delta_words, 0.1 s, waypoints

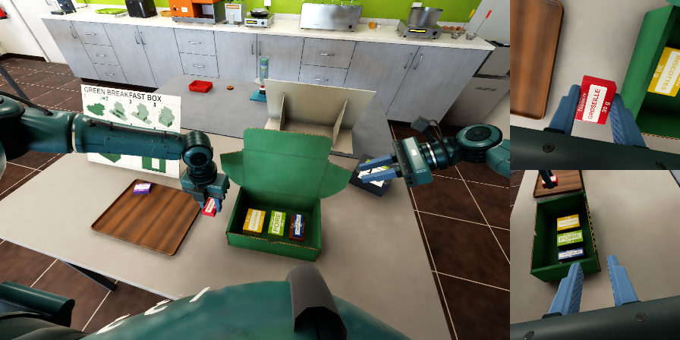R 284 385 375, -77 60 20, 22 -5 97, 30. L -124 496 351, 0 100 1, 97 0 -23, 35. Base. Head 12 45. Camera 602, 0 71 71, 100 0 0

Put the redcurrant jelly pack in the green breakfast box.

R right 1 down 1 near 1 tipaway 0 L right 85 up 14 away 5 cw 3 close 4 B500500500 E499499
